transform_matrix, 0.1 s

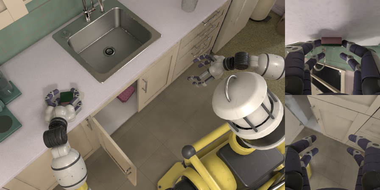R 641 -345 591, 54 41 -73, 61 -79 1, 125, tips 29 -75 235, 29 75 235, -29 75 235, -29 -75 234. L 821 494 790, 79 -40 -47, 45 89 0, 71, tips 29 46 234, 29 -51 235, -29 -45 234, -29 45 234. Camera 18 533 2141, 38 -27 -89, -54 -84 2
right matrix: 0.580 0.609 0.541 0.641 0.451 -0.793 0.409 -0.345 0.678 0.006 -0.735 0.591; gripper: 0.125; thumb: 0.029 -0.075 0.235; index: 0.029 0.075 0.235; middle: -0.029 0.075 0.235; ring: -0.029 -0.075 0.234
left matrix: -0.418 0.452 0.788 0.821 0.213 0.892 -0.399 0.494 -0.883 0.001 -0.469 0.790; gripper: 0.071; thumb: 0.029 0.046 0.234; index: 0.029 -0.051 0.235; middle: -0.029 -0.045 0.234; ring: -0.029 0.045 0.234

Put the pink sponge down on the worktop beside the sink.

right matrix: 0.581 0.609 0.540 0.641 0.451 -0.793 0.409 -0.345 0.678 0.006 -0.735 0.591; thumb: 0.029 -0.076 0.235; index: 0.029 0.075 0.234; middle: -0.029 0.075 0.234; ring: -0.029 -0.076 0.234
left matrix: -0.417 0.438 0.796 0.846 0.216 0.899 -0.382 0.502 -0.883 0.013 -0.469 0.788; gripper: 0.056; thumb: 0.029 0.044 0.234; index: 0.029 -0.045 0.234; middle: -0.029 -0.044 0.234
